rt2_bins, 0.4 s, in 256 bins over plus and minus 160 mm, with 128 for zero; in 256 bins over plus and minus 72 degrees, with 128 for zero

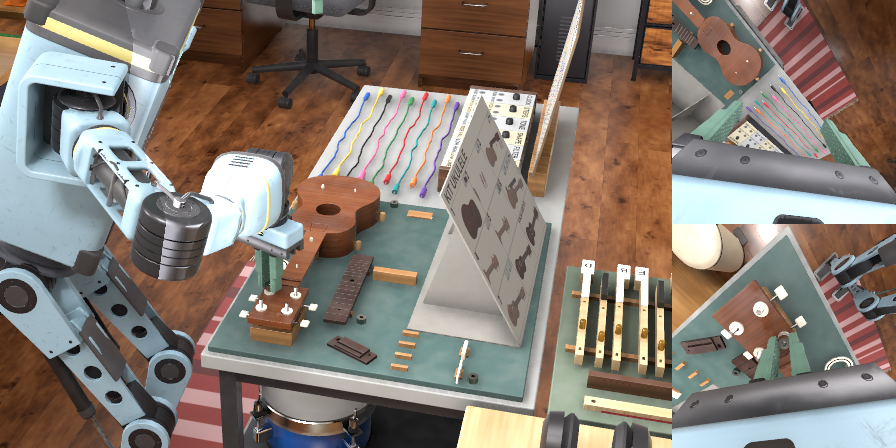R 336 -244 887, 0 0 -100, -83 56 0, 15. L 366 282 1210, 0 0 -100, -42 91 0, 110. Base. Camera 494 -1782 1878, -3 87 -49, 100 4 1

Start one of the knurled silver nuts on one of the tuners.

0 128 128 125 128 128 126 254 128 128 128 128 128 128 0 128 128 128
